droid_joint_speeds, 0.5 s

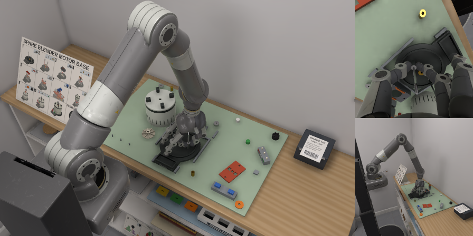R joints 20 44 4 114 -10 29 -152, 507 -120 62, -5 5 -100, -64 76 7, 7, tips 0 -17 175, 30 97 176, 0 13 178, -30 97 176. Torso joints 934. Base. Camera -338 -505 1197, 61 31 -73, 43 -90 -2

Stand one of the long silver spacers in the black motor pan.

[0.00, 0.01, 0.00, -0.01, 0.00, 0.00, 0.00, 1.00, 0.000, 0.000, 0.000, 0.000, 0.000, 0.000, 0.000, 0.000, 0.000, 0.000, 0.000, 0.000, 0.000, 0.000, 0.000, 0.000]
